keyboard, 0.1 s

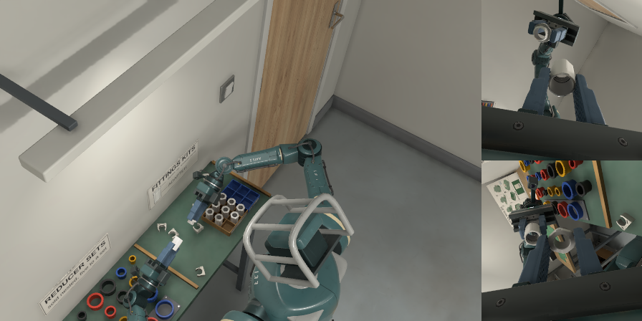R -43 1564 968, -47 52 -71, 39 85 36, 30. L -103 1565 850, 53 -34 78, -36 -92 -16, 29. Base. Camera 1764, 6 78 62, 100 -8 0

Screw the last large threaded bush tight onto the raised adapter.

R> a5 r8 s16 k3 j2 x5 L> x5
